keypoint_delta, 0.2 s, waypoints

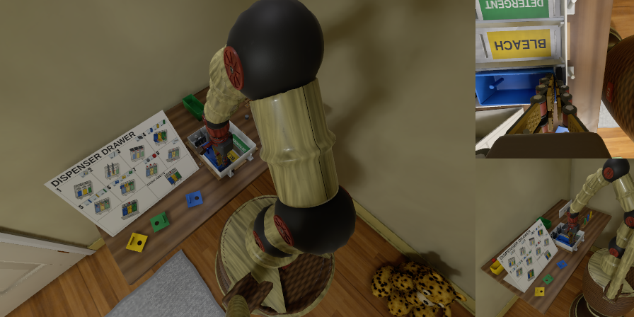R -58 780 418, 2 100 -4, 66 -5 -75, 2. Base. Camera 857, 0 87 49, 100 0 0

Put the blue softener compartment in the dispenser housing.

R501502497501500502496501508 B500500500
